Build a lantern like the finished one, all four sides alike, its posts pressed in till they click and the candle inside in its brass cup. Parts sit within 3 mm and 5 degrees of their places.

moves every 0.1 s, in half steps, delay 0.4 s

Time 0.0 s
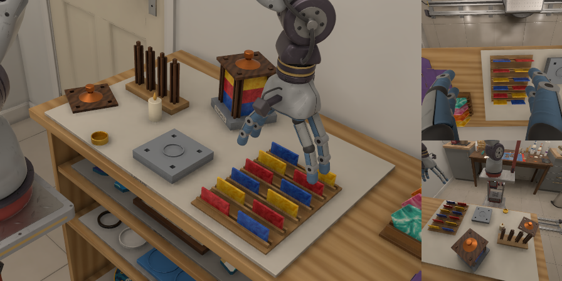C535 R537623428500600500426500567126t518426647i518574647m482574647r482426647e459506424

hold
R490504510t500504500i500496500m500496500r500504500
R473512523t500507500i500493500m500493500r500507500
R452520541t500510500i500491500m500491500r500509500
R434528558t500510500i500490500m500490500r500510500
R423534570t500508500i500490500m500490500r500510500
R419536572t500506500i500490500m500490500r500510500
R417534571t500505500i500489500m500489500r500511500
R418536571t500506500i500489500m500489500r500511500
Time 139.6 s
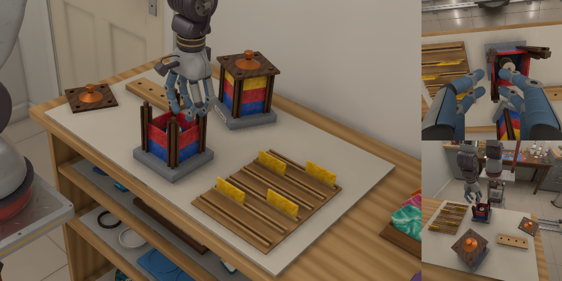C535 R495642492500600500432500574024t519480646i518520647m482520647r482480647e448506454

R525516473500536500500
R523516472500538500500
R525516473500538500500
R522516474500536500500
R522518474498536499500
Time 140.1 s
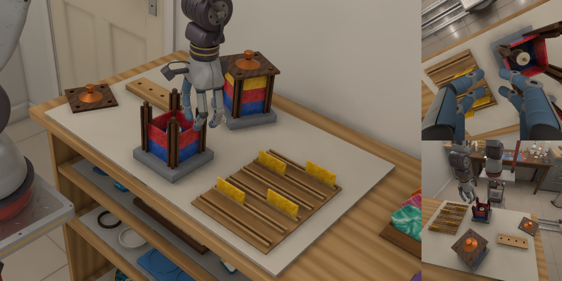C535 R502644484500600500460500592024t519480646i518520647m482520647r482480647e452507451

R522520474498536499500
R523520475500536500500
R522520474500536500500
R522522474500538500500
R521522476500538500500
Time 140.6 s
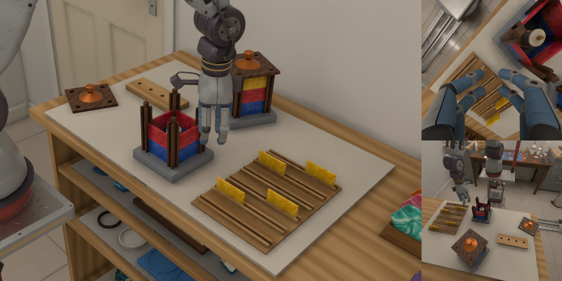C535 R508648477500600500494500600024t519480646i518520647m482520647r482480647e458510449

R521522478500536500500
R520526480500536500500
R518528479498536499500
R516530479498536499500
R515532484500536500500
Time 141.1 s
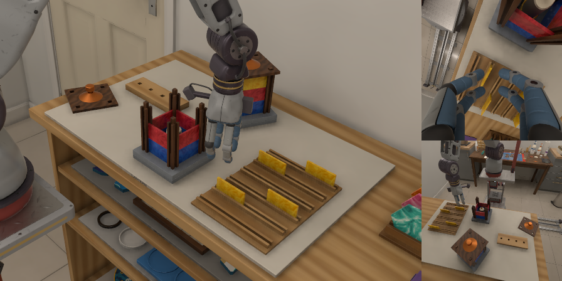C535 R514654470500600500528500596024t519480646i518520647m482520647r482479647e464513448

R514534485500536500500
R509532492500528500500
R504528495500518500500
R502518497
hold
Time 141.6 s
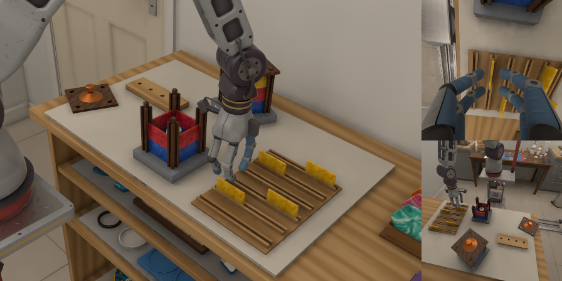C535 R518662465499600500559500581024t519480646i518520647m482520647r482480647e472518447

R500500500
hold
R500502500t500501501i500498500m500498500r500502500
R499514502t500504501i500495500m500495500r500505500
R499528502t500505500i500495500r500505500
R499532502t500506500i500495500m500495500r500506500
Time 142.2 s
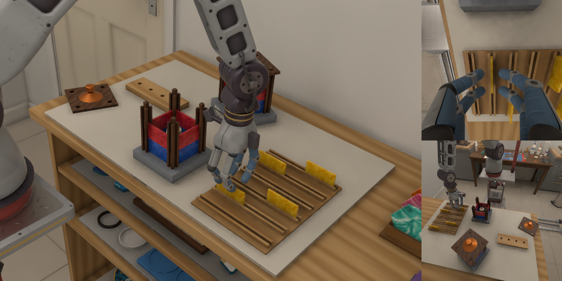C535 R519667464500600500567500574024t519480646i518520647m482520647r482480647e476522447

R500526500t500506500i500495500m500495500r500506500
R500514500t500505500i500495500m500495500r500506500
Rt500506500i500495500m500495500r500506500
Rt500506500i500495500m500495500r500506500
Rt500506500i500495500m500495500r500506500
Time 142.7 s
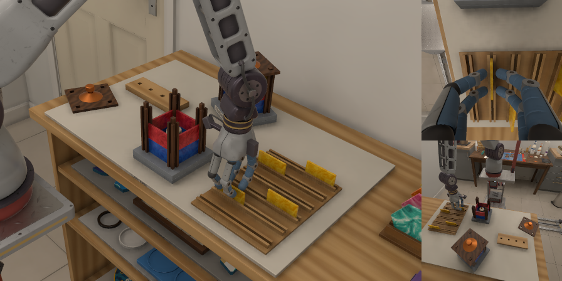C535 R519672464499600500567500574013t519486647i518515647m482515647r482486647e479525448

Rt500503498i500496498m500496498r500504498
Rt500506496i500489495m500490495r500510495
Rt500510494i500483492m500484492r500515492
Rt500512494i500483491m500483491r500516491
Rm500484492r500516492
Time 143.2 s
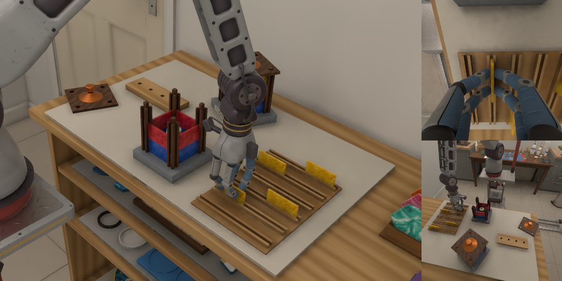C535 R519673464500600500567500574002t519493648i518510648m482510648r482492648e480526449

Ri500484492
R500498500
R500482500
R499462504
R489440522
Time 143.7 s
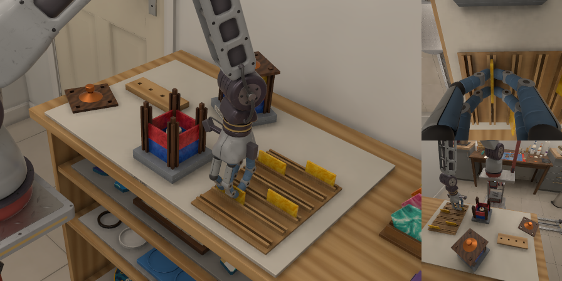C535 R519673464500600500567500574000t519493646i518509646m482509646r482493646e480526449

R477428541
R467424555
R462426564
R460428570500500500500
R459428572
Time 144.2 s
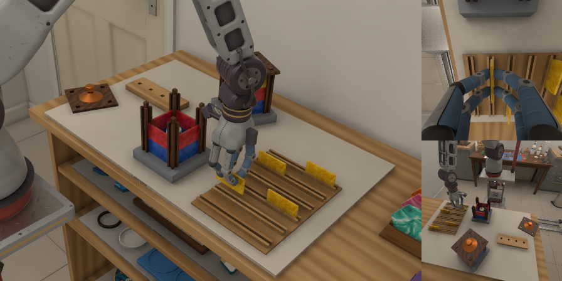C535 R517662469500600500567500574000t519493646i518509646m482509646r482493646e471519449

R458430573
R457434575
R456438577
R456444577
R457460575
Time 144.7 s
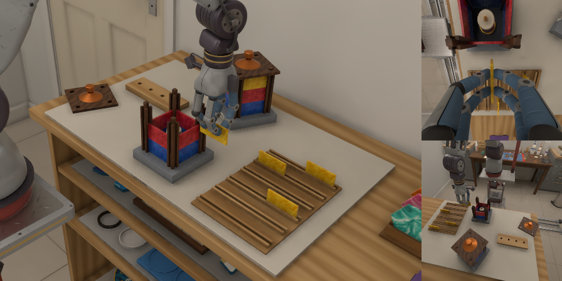C535 R507644485500600500567500574000t519493646i518509646m482509646r482493646e457510452

R463482567
R478506543
R490522517
R498520503
hold
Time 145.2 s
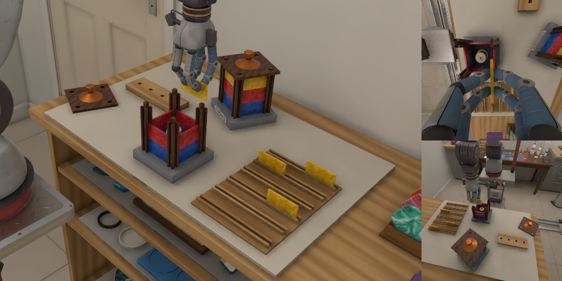C535 R495630505500600500567500574000t519493646i518509646m482509646r482493646e444505455

hold
hold
R500506500
R500514500500502500500
R500520500
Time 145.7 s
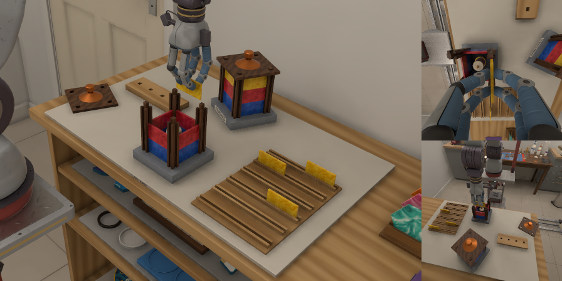C535 R493633509500600500567500574000t519493646i518509646m482509646r482493646e445507459

R498522499
R500524500
R500528500
R500538500
R500546500
R500540500
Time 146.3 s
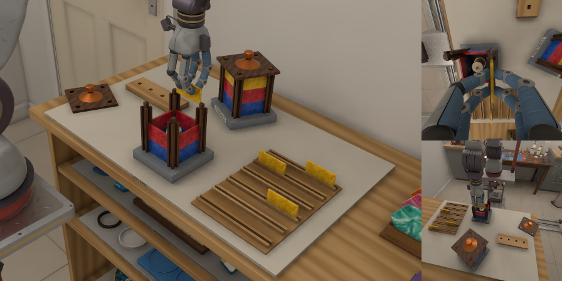C535 R493637509500600500568500573000t519493646i518509646m482509646r482493646e446508461

R500528500
R500514500
hold
hold
Rt500508496i500488495m500488495r500512495
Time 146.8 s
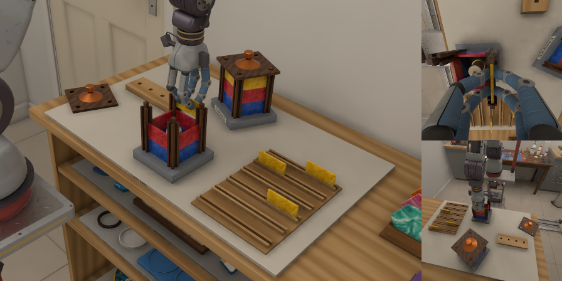C535 R493647509500600500568500573000t519493646i518509646m482509646r482493646e450512465

R500498500t500503499i500496499m500496499r500504499
Rt500499500i500501500m500501500r500499500
hold
Rm500500499
Rt500499499i500501499m500501499r500500499
Rt500497500i500503500m500503500r500497500
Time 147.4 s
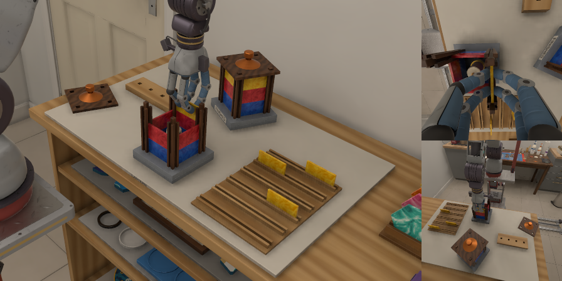C535 R493648509500600500568500573001t519492647i518509647m482509647r482492647e451513466

Rt500492500i500507500m500507500r500492500
Rt500490500i500509500m500510500r500489500
Ri500507500m500507500
hold
R500496500
R500478500
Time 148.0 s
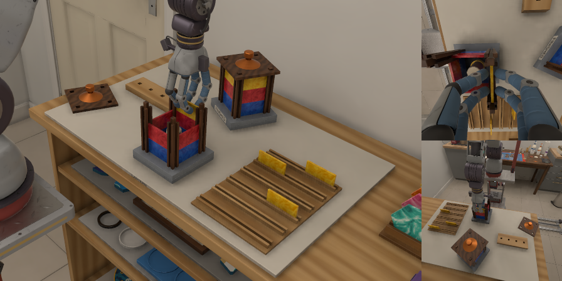C535 R493648509500600500568500573014t519485647i518515646m482515646r482486647e451513466

R504456498
R527440490
R555440483
R581466475
R594500470
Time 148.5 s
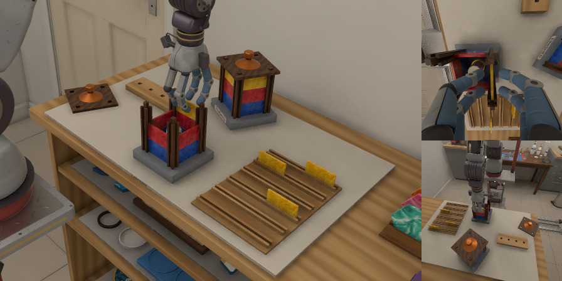C535 R493645509500600500568500573024t519480646i518520646m482520646r482479647e450512465

R599528467
R598538466
R597546467
R593552469
R586562472
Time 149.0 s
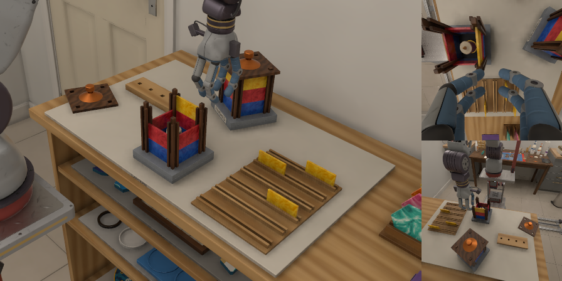C535 R511637503500600500568500573024t519480646i518520646m482520646r482479647e454511459

R579568474
R563574479501498498500
R545574486
R525560493
R510540497
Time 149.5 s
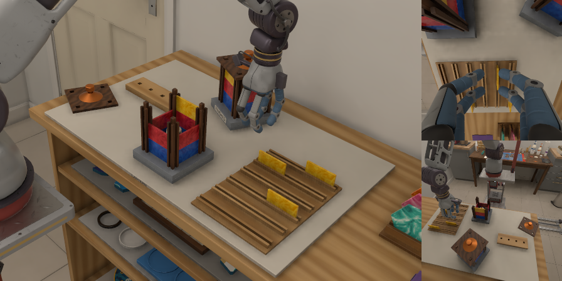C535 R536651494499600500568501573024t519480646i518520646m482520646r482479647e473525459

R501518498
hold
hold
R499500502
hold
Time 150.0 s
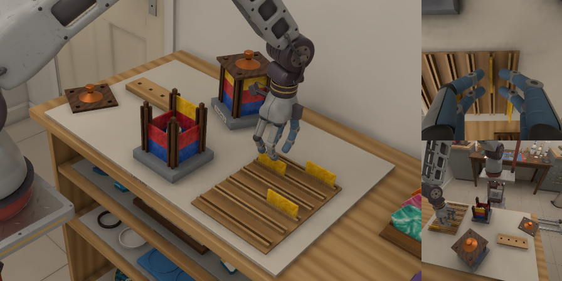C535 R545667492500600500567500574024t519480646i518520646m482520646r482479647e485538461

hold
R501514498t500503500i500497500m500498500r500503500
R501530498t500504500i500495500m500496500r500505500
R501534498t500504500
R500528500t500504500i500495500m500496500r500505500
R500516500t500504500i500495500m500496500r500505500
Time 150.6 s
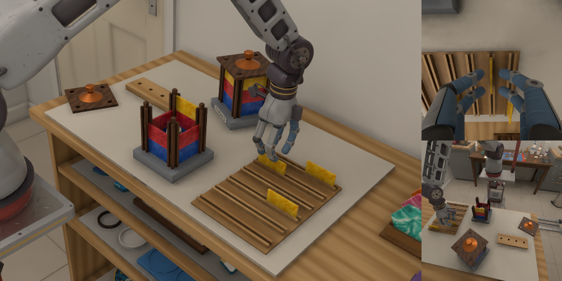C535 R545667492500600500567500574024t519480646i518520646m482520646r482479647e485538461

Rt500504500i500495500m500496500r500505500
Rt500504500i500495500m500496500r500505500
Rt500504500i500495500m500496500r500505500
Rt500504500i500495500m500496500r500505500
Rt500504500i500499500m500496500r500505500
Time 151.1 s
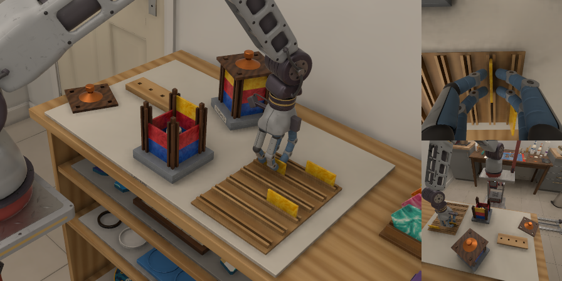C535 R545673492500600500567500574010t519487646i518513647m482514646r482487647e487542462

Rt500499500m500496500r500500499
Rt500502499i500495498m500497499r500504498
Rt500506497i500488495m500492496r500511495
Rt500511495i500483492m500487493r500517492
R500498500t500512495i500483492m500485493r500518492
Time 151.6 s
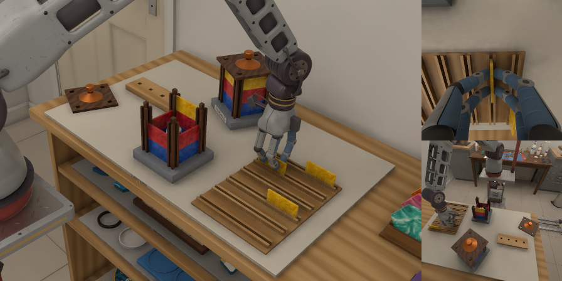C535 R545673492500600500567500574002t519491647i518510647m482510647r482491647e487542462

R500482500
R496462499i500483492
R475442494
R451432486m500485493
R428430479
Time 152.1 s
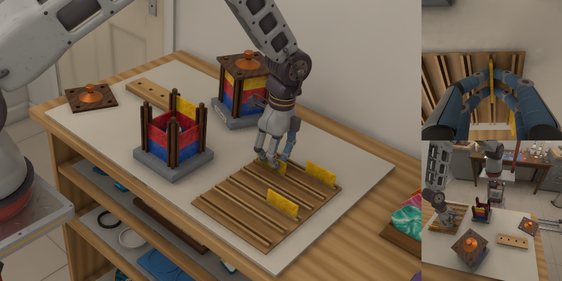C535 R545673492500600500567500574000t519492646i518508647m482508646r482492646e487542462

R415438477
R408444476
R408446479
R405446487499500502500
R404446496
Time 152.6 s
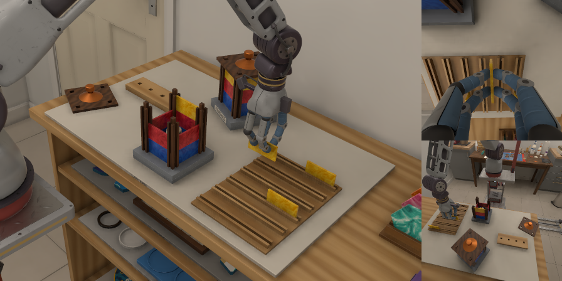C535 R535659489500600501567499574000t519492646i518508647m482509646r482493647e477528458

R404446506
R405446514
R406448522
R408452526
R413464527499500502500
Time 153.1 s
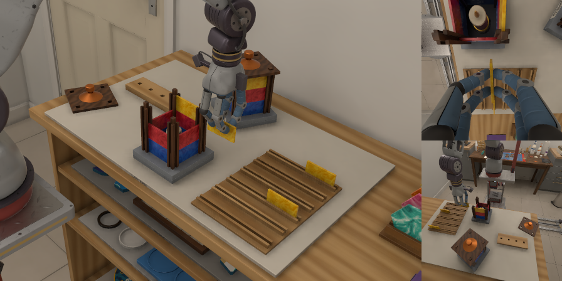C535 R510644485501600500567499574000t519492646i518508647m482509646r482493647e457510452

R420482523
R448504516
R477520508
R496518502
R500506500
